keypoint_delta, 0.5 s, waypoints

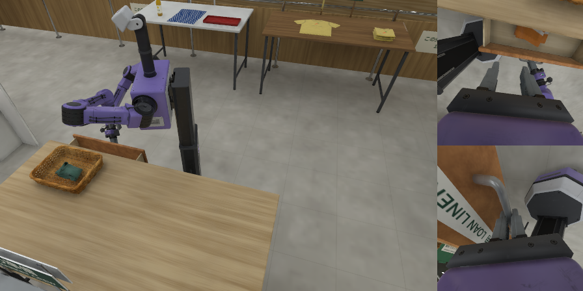R -735 1330 1362, 17 78 -61, 25 56 79, 12. L -628 1049 1249, 0 100 1, -95 -1 30, 46. Base. Camera 2010, -1 70 72, 100 1 0

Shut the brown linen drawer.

R475502410499505508494492490 L498500498502500500502499501 B500500500
